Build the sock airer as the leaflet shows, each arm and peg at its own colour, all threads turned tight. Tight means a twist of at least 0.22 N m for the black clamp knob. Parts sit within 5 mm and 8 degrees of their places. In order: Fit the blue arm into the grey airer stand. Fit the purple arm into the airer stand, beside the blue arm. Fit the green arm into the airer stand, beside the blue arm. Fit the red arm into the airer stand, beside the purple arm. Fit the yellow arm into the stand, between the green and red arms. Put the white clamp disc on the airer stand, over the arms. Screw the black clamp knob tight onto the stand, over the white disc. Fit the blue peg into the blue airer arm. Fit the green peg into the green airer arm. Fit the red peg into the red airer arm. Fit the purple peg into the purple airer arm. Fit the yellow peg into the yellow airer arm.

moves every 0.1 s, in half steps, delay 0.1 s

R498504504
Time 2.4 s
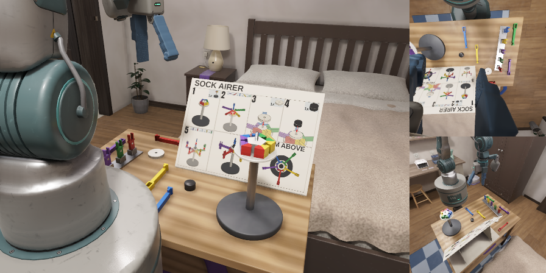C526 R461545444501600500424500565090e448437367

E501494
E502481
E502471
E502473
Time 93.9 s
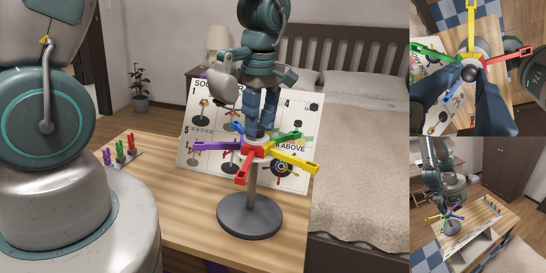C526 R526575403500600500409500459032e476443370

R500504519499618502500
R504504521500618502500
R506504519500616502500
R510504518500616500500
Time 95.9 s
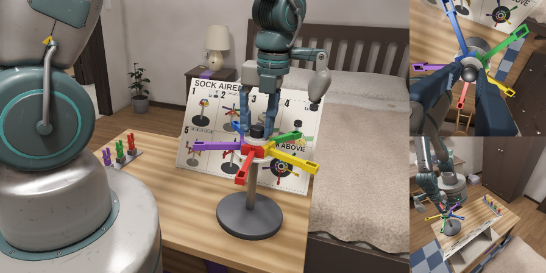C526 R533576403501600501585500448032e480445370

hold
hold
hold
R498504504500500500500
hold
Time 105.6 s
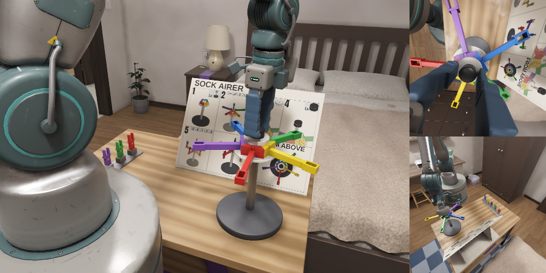C526 R531576410500600500534500594039e479446373

R480504503500374500500
R480504498500374500500
R483504494500374500500
R487502490501376503500
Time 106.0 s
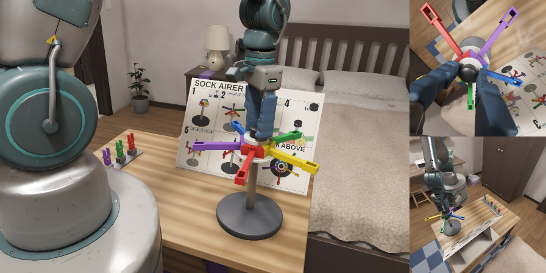C526 R527576409501600500449500586039e477444373

R490502487500376503500
R493502485500374500500
R496504484500374500500
R500502484500374500500
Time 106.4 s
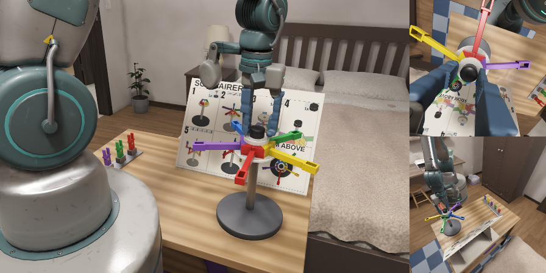C526 R525576406500600500401500515039e476443370

R507502484500374500500
R511502486500374500500
R514504488500374500500
R516502492500374500500
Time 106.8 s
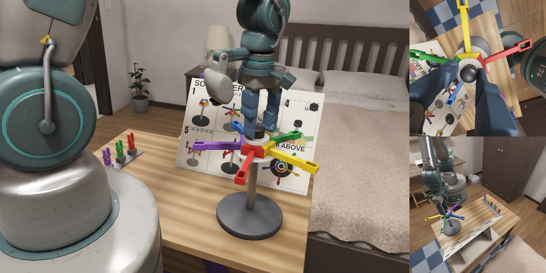C526 R526576402500600500426500433039e476443369

R517502495500374500500
R519502501500374500500
R521504506500376500488
R514502507500406498500
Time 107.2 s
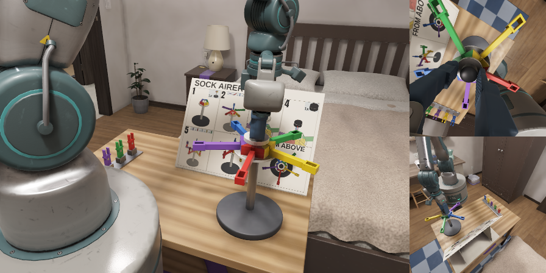C526 R530576401499600500505500400039e478444369

R507502507500452498500
hold
hold
hold
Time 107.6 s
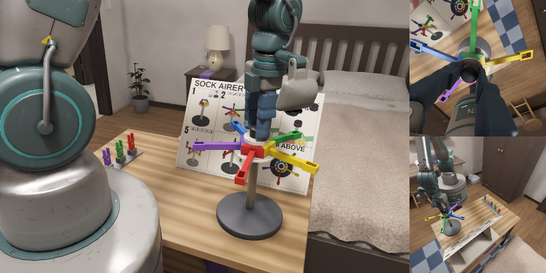C526 R531576401500600499536499407032e479444369

R500502504500502500494
R497502503500530500500
R490504503500572500500
R486504504500604500500
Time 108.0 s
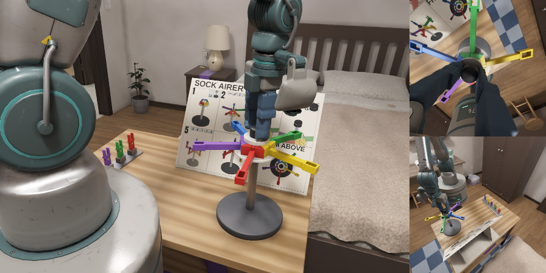C526 R531576401500600499523499403032e478444369

R485504506500616500500
R484504509500618502500
R487504512501618502500
R488504515501616502500
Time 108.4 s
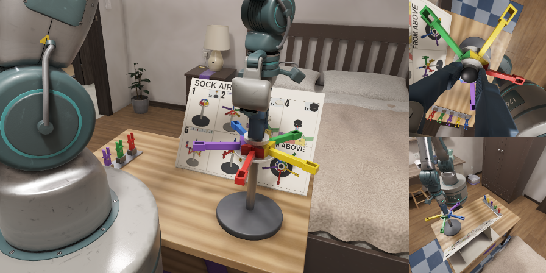C526 R527576401500600500446500416032e476443369

R491504518498616501500
R493504521499616502500
R496504520500618500500
R500504521500618500500
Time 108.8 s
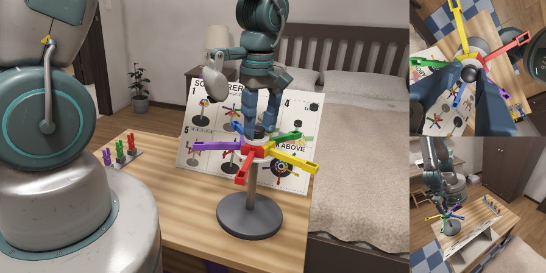C526 R526576404500600499402500482032e476444371

R505504520500616500500
R507504521500616500500
R511504519502616499500
R512504516502616499500
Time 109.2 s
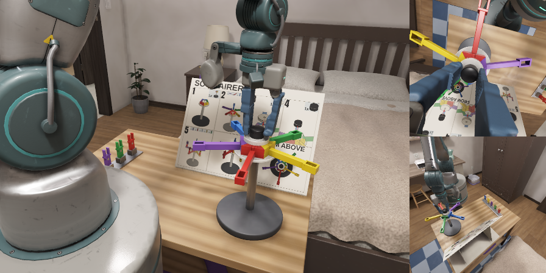C526 R526576407500600499420500560032e477445372

R515504513500616497500
R517504510498618499500
R518504508498618499500
R518504504498616500500
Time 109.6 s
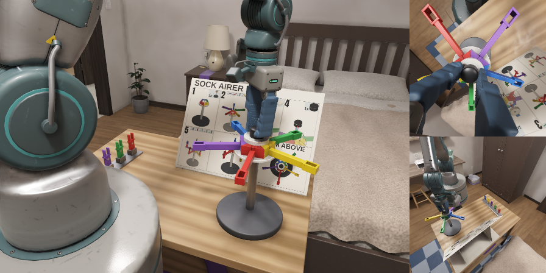C526 R529576409499600500490500600032e479446373

R518504500498616498500
R516504497498616498500
R515504494497616499500
R511504492497616500500
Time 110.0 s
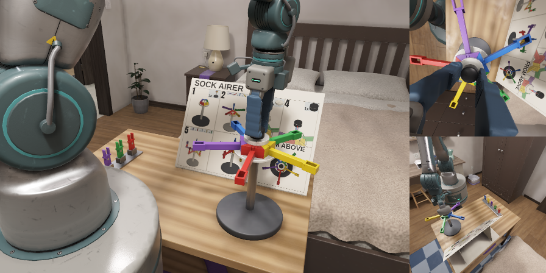C526 R532576408499600500566500575032e481446373

R510504490497618500500
R507504488497618501500
R502504488497618501500
R500504488498616500500
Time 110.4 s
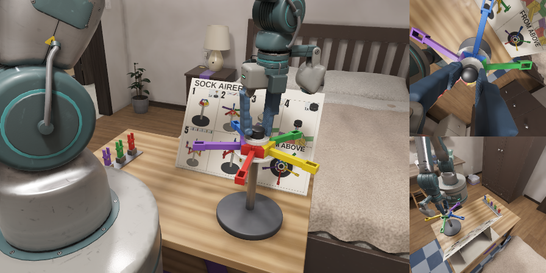C526 R534576405500600501600500503032e481446371

R495504488498616500500
R496504493498588501500
R497504499498544501500
hold
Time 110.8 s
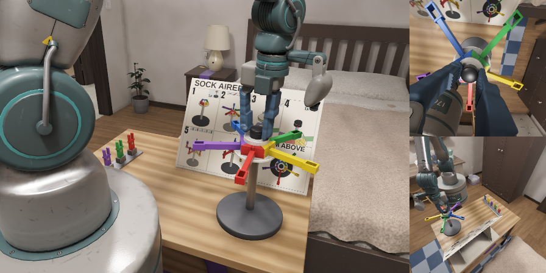C526 R533576402500600501579500439032e480445370

hold
R498504504500500500500
hold
hold
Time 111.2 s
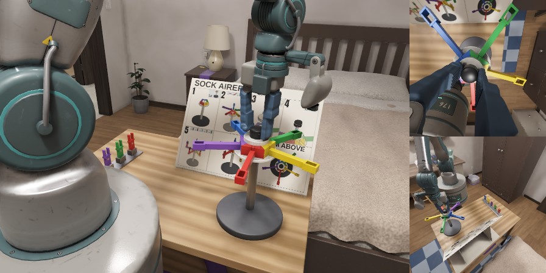C526 R533576402500600500578500437032e480445370

hold
hold
R498504504500498500510
R498504504500498500507
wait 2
R498504504
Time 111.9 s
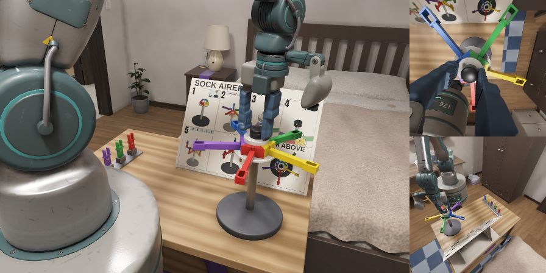C526 R533576402500600501578500437039e480445370

hold
R502504506498480501500
R507502512498436501500
R509502518498400501500
R506502519500384500500
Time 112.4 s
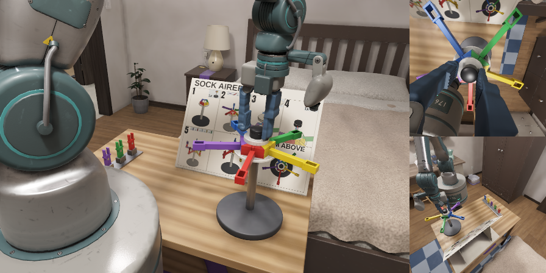C526 R534576403500600500592500460039e481446371

R502504518500384500500
R498504520500384500500
R494502521500386500500
R490502520502386501500
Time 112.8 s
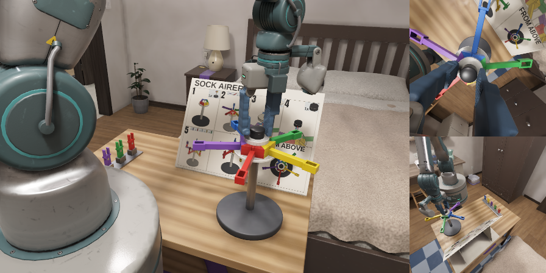C526 R534576407500600499592500540039e481446373

R487502516502386501500
R486502514502384501500
R485502509501384502500
R483504506501386502500
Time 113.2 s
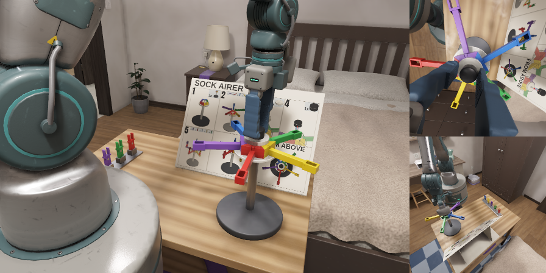C526 R531576409500600500534500594039e479446374

R482504503500386500500
R482504499500384500500
R484502496500384502500
R488502493499386502500
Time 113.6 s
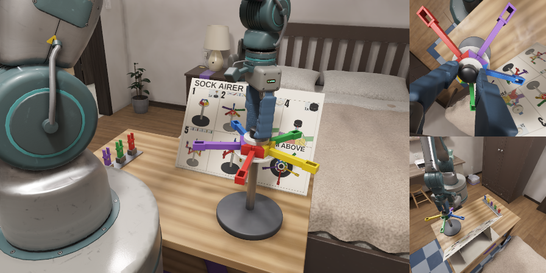C526 R527576409500600500456500590039e478445373

R489502491500386500500
R491502489500384500500
R494502487498384501500
R500504485499386503500
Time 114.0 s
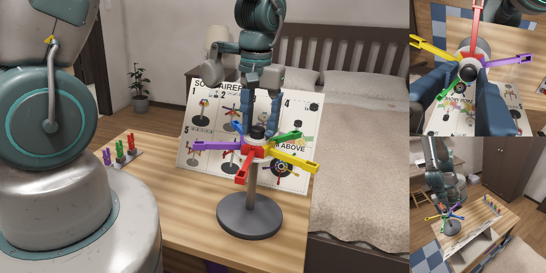C526 R525576406500600500404501530039e476444371

R504504489500406502488
R504502496500448500500
R502502502
hold
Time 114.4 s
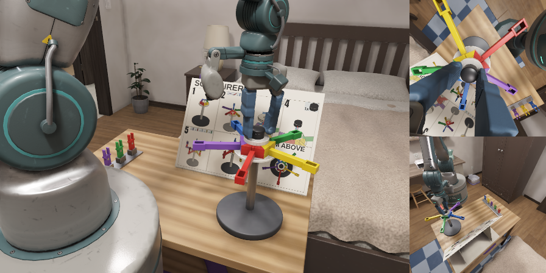C526 R526576404500600500403500477032e476444370

hold
R499502504500500500494
R501502506500520500500
R499502512500562500500
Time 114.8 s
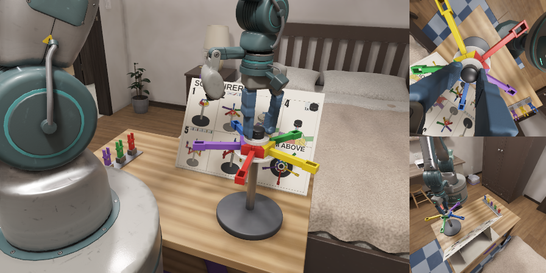C526 R526576404500600499403500478032e476444370

R501502518498598500500
R503502520498614500500
R507502519500616498500
R509502518501616497500
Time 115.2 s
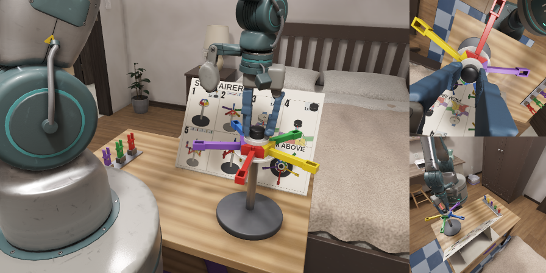C526 R526576407499600499410500543032e477444372

R512502516501614497500
R512502513500614497500
R515502510500616497500
R516502507498616499500
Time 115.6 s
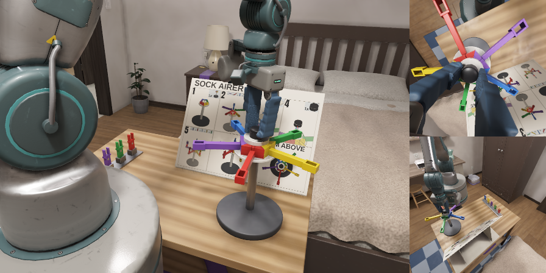C526 R528576409500600500469500595032e479445373

R516502503498616500500
R516502500498614498500
R516502497498614498500
R513502495497616499500
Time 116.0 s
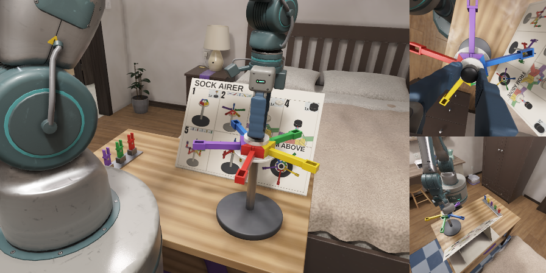C526 R532576409500600500548500588032e480446373

R512502492497616499500
R508502491497616500500
R505502489498616499500
R498504506500490500500
